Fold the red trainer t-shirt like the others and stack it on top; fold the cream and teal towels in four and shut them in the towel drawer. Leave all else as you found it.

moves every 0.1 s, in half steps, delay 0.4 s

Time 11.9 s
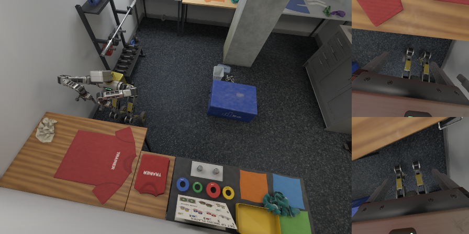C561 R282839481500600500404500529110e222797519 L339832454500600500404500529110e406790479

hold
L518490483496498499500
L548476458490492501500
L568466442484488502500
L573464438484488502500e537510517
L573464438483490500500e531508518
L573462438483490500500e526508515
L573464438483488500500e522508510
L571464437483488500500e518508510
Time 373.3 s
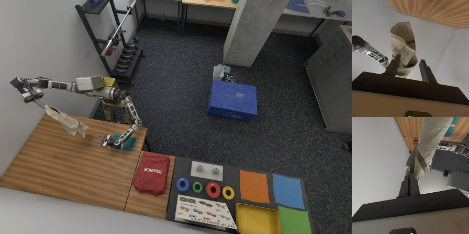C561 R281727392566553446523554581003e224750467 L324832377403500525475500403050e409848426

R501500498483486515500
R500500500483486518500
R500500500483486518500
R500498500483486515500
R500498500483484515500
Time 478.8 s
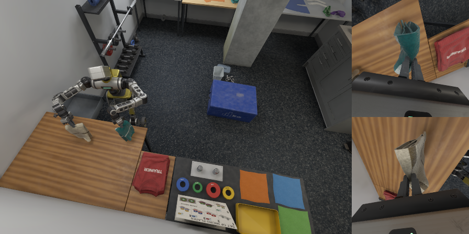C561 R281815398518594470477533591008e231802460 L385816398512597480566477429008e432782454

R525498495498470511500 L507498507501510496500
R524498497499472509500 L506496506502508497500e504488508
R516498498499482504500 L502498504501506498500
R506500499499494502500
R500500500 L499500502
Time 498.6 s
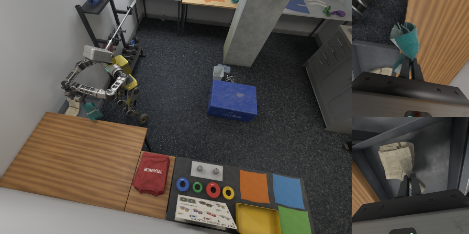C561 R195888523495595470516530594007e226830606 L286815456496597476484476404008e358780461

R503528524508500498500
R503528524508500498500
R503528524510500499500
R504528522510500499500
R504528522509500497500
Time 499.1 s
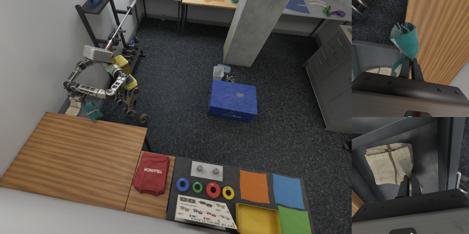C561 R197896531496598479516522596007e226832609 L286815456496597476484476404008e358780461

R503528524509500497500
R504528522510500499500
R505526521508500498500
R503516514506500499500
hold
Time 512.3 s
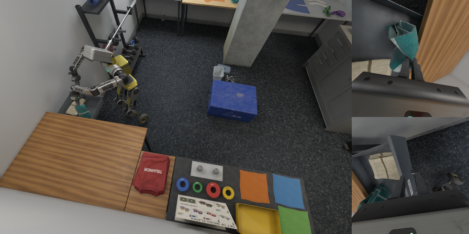C561 R200880570489593464514538592026e234813655 L236866486489585449486448416007e308803490

L507522533508502498500
L505522535508502498500
L505522535507500497500
L507522533508500496500
L508522532509500497500
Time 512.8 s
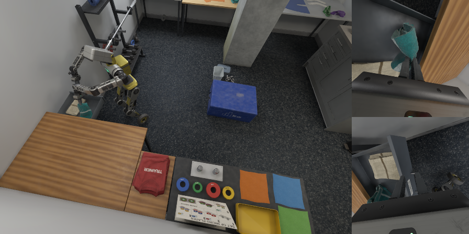C561 R200880570489593464514538592026e234813655 L237871494491588453486453413007e306805492

L506524531508500498500
L505526532508500498500
L506526531508500498500
L504526529508500498500
L504528529510500499500
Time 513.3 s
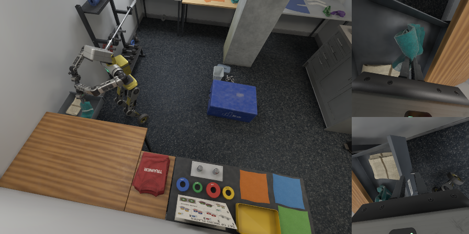C561 R200880570489593464514538592026e234813655 L239877503493591460484459410007e305809494

L504528529510500499500
L506526531508500498500
L506526531508500498500
L505528528508500498500
L505528528511500498500
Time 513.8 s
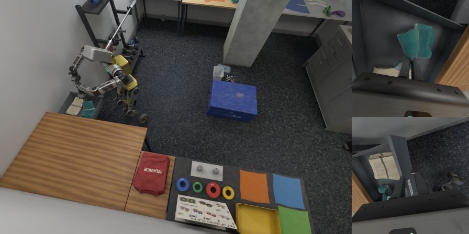C561 R200880570489593464514538592026e234813655 L240885512494594467484467407007e305814497

L504528527511500498500
L505528525508500498500
L503528524508500498500
L504528522508500498500
L504528522510500499500
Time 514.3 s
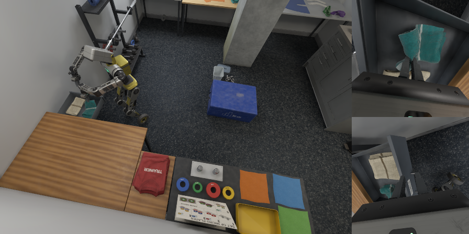C561 R200880570489593464514538592026e234813655 L242892519496596474484474405007e304818499

L504528522510500499500
L503526524508500498500
L503528524508500498500
L504528522508500498500
L505526521508500498500
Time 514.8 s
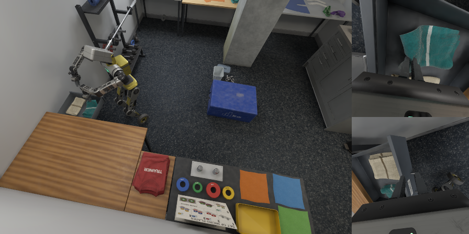C561 R200880570489593464514538592026e234813655 L243901526497598483483482403007e305825503

L503516514
hold
L500500500502500501500
hold
hold
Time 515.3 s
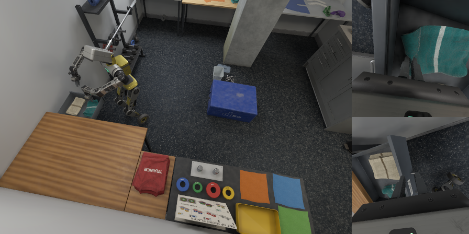C561 R200880570489593464514538592026e234813655 L244908532499599489483489402007e305829506

L498510496508500498500
L497518491514502497519
L498514489511500498500
L498504492
L499498497
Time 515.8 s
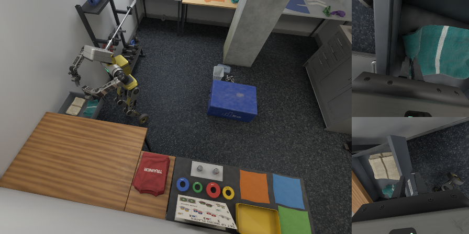C561 R200880570489592464514538592026e234813655 L244908532498599490483489402007e305829506

L501494498
L500478500
L500462500
L500454500
L500454500
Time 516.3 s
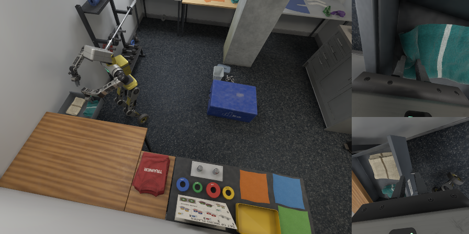C561 R200880570489592464514538592026e234813655 L243910530499600497483497402026e306830505

L503454495
L507456493
L509456490
L511456488
L517466482501500503500
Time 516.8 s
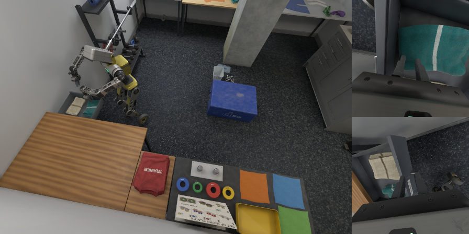C561 R200880570489592464514538592026e234813655 L243899530499600497483496402026e306824500

L522476474498500506500
L524480468499500509500
L523482470499500509500
L523482470499500509500
L522482471499500509500
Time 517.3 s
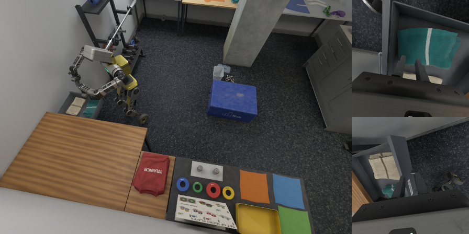C561 R200880570489592464514538592026e234813655 L247889526497600496483496402026e310819490

L512488482
hold
L500500500500500500500
hold
hold
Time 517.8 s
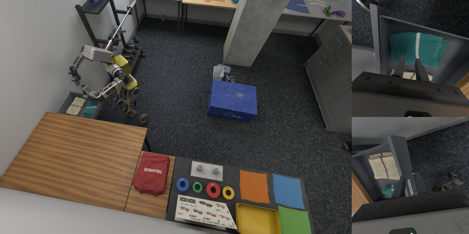C561 R200880570489592464514538592026e234813655 L253884519489599495483493402026e317816481

hold
hold
L500502500
L498502499
hold
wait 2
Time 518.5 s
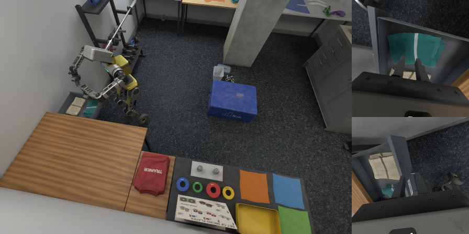C561 R200880570489593464514538592026e234813655 L253883518489599495484493402026e318816480

L499508487501500498505
L497516472504500498510
L497520464506500499500
L497520464504500498505
L499518466504502498500
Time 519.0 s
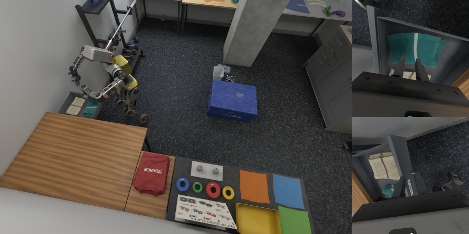C561 R200880570489592464514538592026e234813655 L253884518489599495483493402027e317816480

L498518467504502498505
L496518466504500498500
L496520466504500498505
L497520464506500499500
L499518466506500499505
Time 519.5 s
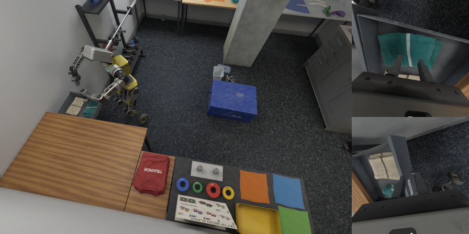C561 R200880570489592464514538592026e234813655 L252890507491600500483498402046e321819478

L498518467504500498500
L498520467504500498500
L497524469
L496528471
L496530473
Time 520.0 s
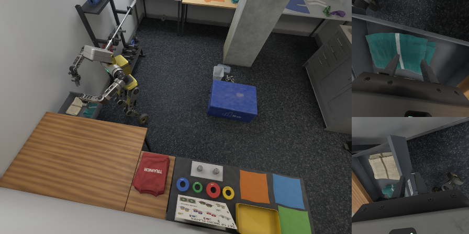C561 R200880570489593464514538592026e234813655 L252894499493600504483503402056e322821477

L496530473
L496530473
L497530476
L498530484
L499530494
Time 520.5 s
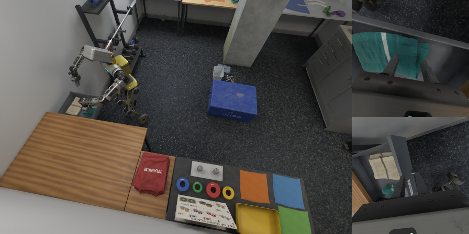C561 R200880570489593464514538592026e234813655 L250902490494600505483504402056e322826479

L500530500
L500528500
L501520498
hold
hold
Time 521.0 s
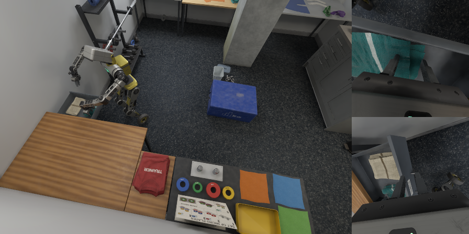C561 R200880570489593464514538592026e234813655 L250910487494600505483504402056e321829482

hold
L500502500
hold
L500504500
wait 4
L500504500
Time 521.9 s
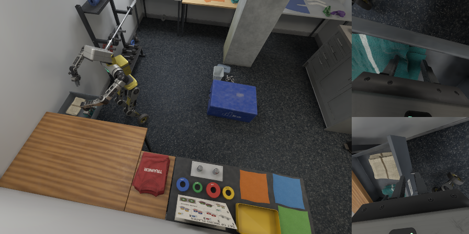C561 R200880570489592464514538592026e234813655 L250913487494600505483504402056e320831484

hold
L500504500500500500496
L501502498
L501502496498500499496
L499504494
L500504493500500500496
L500504493500500500500
L500504493498500499495
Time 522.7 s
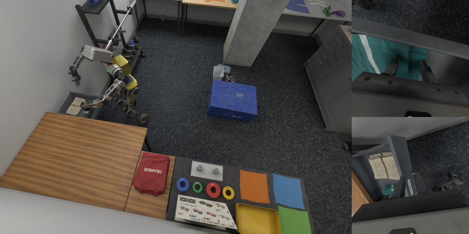C561 R200880570489592464514538592026e234813655 L250913486494600506482505402048e320831484

L501504496
L500504493500500500496
L500504493
L500506493498498499496
hold
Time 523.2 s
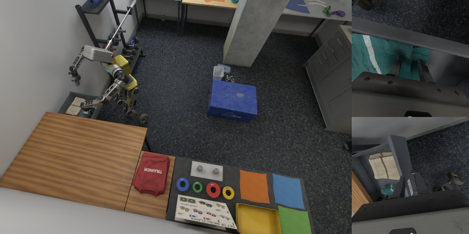C561 R200880570489592464514538592026e234813655 L250913485494600506482505402040e320831484

L502506494499500502496
L500506493
L500506493498500499495
L502504494
L502504494
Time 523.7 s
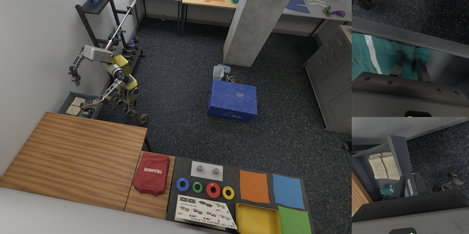C561 R200880570489592464514538592026e234813655 L249913484494600506483505402029e319831485

L501506496
hold
hold
hold
hold
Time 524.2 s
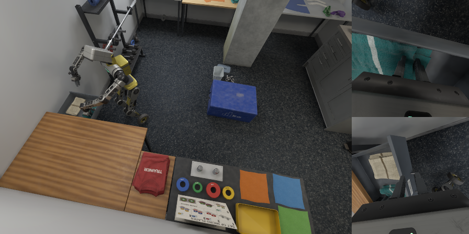C561 R200880570489592464514538592026e234813655 L249913483494600505482504402024e319831485

L501504498500500500497
hold
L502504501500500500496
hold
L502504504500500500496
hold
L502504504500500500496
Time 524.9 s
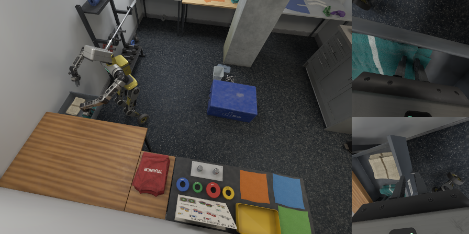C561 R200880570489592464514538592026e234813655 L249913483494600506482505402018e319831485

L501504506
L501504506498500499497
L501504506
L504504505500500500497
L504504505
